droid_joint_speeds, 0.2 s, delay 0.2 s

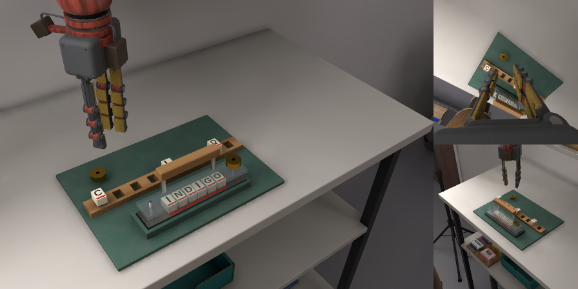R joints -15 28 27 74 0 51 153, 674 171 127, 0 -1 -100, 68 -74 0, 39. Torso joints 254. Camera 69 340 597, 65 -42 -64, -52 -86 3

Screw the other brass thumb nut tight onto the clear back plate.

[-0.02, 0.16, 0.05, -0.07, 0.00, -0.14, -0.01, 0.70, 0.000]
